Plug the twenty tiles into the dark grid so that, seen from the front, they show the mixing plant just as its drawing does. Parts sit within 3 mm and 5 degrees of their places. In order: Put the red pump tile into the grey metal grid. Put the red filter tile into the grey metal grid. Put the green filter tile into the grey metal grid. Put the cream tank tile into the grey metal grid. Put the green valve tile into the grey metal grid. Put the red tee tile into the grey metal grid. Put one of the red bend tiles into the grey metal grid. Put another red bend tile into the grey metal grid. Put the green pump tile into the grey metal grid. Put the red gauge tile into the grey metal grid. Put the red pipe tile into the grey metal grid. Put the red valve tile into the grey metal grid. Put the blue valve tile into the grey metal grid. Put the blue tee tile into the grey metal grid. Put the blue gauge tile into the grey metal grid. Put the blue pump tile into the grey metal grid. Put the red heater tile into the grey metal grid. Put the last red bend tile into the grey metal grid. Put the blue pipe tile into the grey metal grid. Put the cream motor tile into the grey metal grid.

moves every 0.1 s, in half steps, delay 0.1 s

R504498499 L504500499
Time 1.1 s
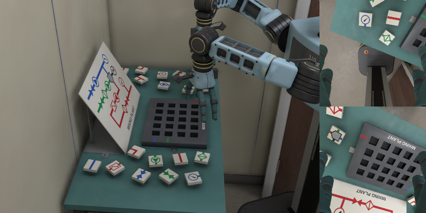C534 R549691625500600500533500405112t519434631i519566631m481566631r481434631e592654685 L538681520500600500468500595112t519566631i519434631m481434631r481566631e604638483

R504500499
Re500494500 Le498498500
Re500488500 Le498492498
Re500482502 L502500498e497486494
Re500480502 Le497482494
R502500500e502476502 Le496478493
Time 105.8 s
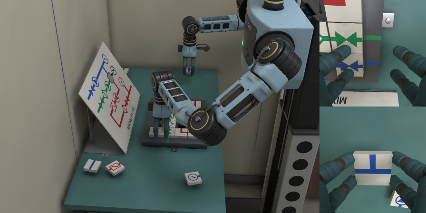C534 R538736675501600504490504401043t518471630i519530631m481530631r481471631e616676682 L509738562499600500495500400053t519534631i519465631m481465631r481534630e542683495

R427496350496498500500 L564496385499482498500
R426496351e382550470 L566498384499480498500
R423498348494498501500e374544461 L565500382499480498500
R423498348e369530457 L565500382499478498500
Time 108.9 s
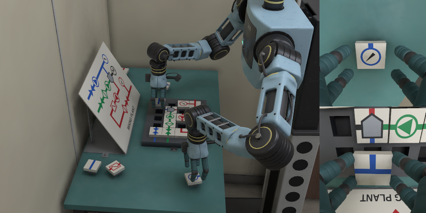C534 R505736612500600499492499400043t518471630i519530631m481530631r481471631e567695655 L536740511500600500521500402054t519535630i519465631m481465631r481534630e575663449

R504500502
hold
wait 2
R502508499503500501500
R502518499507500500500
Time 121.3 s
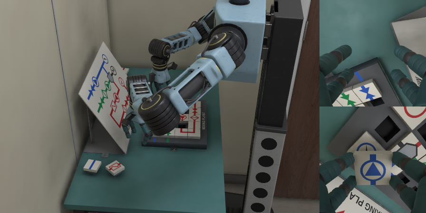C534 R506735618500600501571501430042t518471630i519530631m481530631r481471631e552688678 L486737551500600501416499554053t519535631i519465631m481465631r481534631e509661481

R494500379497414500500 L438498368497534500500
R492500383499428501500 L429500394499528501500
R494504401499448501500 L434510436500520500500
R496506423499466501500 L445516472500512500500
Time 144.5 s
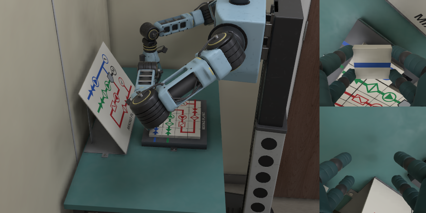C534 R493737667500600500553500415053t518465631i519535631m481535631r481466631e563675696 L497735577501600499453501588042t519529631i519470631m481470631r481529631e499670501

R365500557501586501500 L530500584501570501500
R368502527503572503500 L528500582503558500500
R393510507503552503500 L527504575503542500500
R424514499504536502500 L524506562503528500500
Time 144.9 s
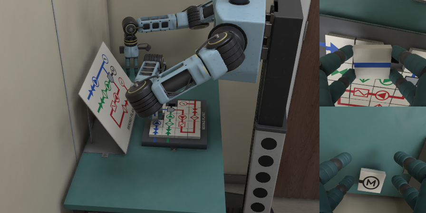C534 R470738680501600498501498400053t518465631i519535631m481535631r481466631e547676687 L501735592500600499495501600042t519529631i519470631m481470631r481529631e496670516

R458512498 L516504539
L510502518500506500500
R496500496
hold
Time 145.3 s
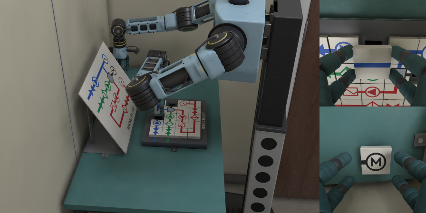C534 R460740681501600499485499401053t518465631i519535631m481535631r481466631e536674679 L504736600500600500508500600042t519529631i519470631m481470631r481529631e495671525

R502498496501500501500 L501498499
L501498499501500501500
hold
hold
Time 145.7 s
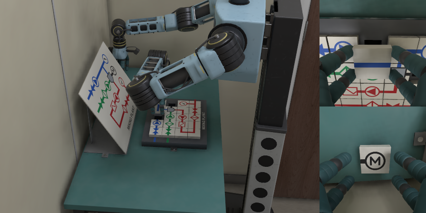C534 R460740680500600500485500401053t518465631i519535631m481535631r481466631e537675679 L505736600500600500508500600042t519529631i519470631m481470631r481529631e495671525

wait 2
R502498496
R502496496 L500500494
R503496495
R502496496
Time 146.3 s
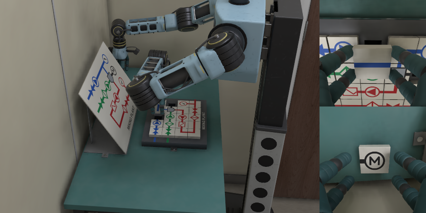C534 R460740680500600500485500401053t518465631i519535631m481535631r481466631e537675679 L504736600500600500508500600042t519529631i519470631m481470631r481529631e495671525

hold
hold
hold
Re498512486
Re499522474
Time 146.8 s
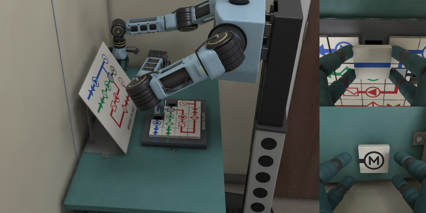C534 R460740680500600500486500401053t518465631i519535631m481535631r481466631e537675679 L504736600500600500508500600042t519529631i519470631m481470631r481529631e495671524

Re499530466
Re498530462
R503500497e497528457
Re496522463
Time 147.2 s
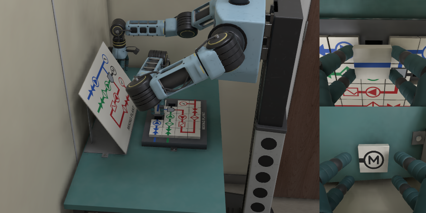C534 R460739680500600500485500401053t518465631i519535631m481535631r481466631e537679674 L504736600500600500508500600042t519529631i519470631m481470631r481529631e495671524

R503500497
hold
hold
hold
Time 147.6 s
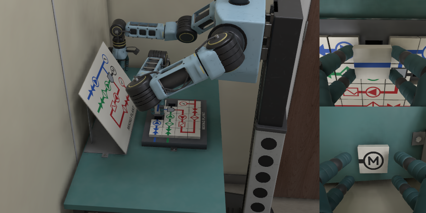C534 R460740680500600500485500401053t518465631i519535631m481535631r481466631e536682670 L504736600500600500508500600042t519529631i519470631m481470631r481529631e495671524

R501510499 L501506501496504498500
R500520497 L501512504492508500500
R500530497e492492497 L501518504492506500500
R500532497e492490500 L500520503
R501526499e493490501 L501520499
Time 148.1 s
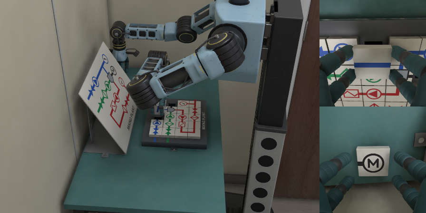C534 R460743680500600500485500401053t518465631i519535631m481535631r481466631e536682669 L504738600500600496511504599042t519529631i519470631m481470631r481529631e496672527

R501520499e493492501 L503516497
L503516497
L501516499
hold
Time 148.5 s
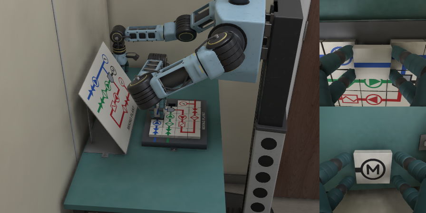C534 R459747680500600500485500401053t518465631i519535631m481535631r481466631e535681670 L504742600500600495511505599042t519529631i519470631m481470631r481529631e496673528

hold
R503498497
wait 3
Rt500505500i500495500m500495500r500505500 Lt500493499i500514497m500514497r500488498
Lt500501500i500501500m500501500r500501500
